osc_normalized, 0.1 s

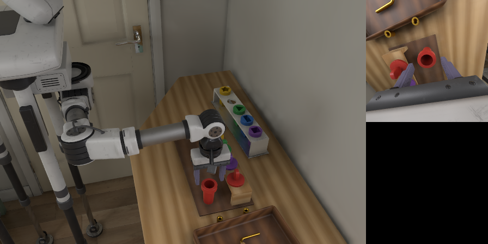R 622 -396 119, 1 -1 -100, -100 4 -1, 68. Camera 378 -1072 943, 18 75 -64, 97 -24 -1

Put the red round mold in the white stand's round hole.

[0.003, -0.003, -0.040, 0.001, 0.006, 0.000, -0.25]
